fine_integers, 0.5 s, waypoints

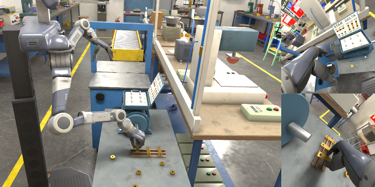R 441 -344 793, 0 0 -100, 95 -32 -1, 7, tips 15 30 124, 15 61 125, 6 44 68, -10 40 60, -21 40 54. L 351 88 1182, 0 0 -100, -100 0 0, 96, tips 15 12 123, 21 -106 124, 4 -106 125, -13 -107 122, -28 -104 102. Base. Camera 10 -1350 1631, 36 83 -42, 93 -37 5
44121,-34385,79298,-25468,-18290,4,704,1509,3040,12439,1542,6128,12522,633,4361,6785,-966,3991,5982,-2086,4010,5418,35116,8786,118191,22214,-22212,-47,9600,1500,1195,12310,2112,-10563,12425,400,-10617,12531,-1257,-10691,12154,-2817,-10435,10223,0,0,0

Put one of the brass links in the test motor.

44146,-34187,80738,-25366,-18434,43,0,1545,3719,12287,1623,5559,12365,640,4468,6441,-1059,4259,5718,-2086,4110,5218,35134,8781,118183,22211,-22211,-52,9600,1500,1195,12310,2112,-10563,12425,400,-10616,12531,-1257,-10691,12153,-2816,-10435,10224,8,-6,4
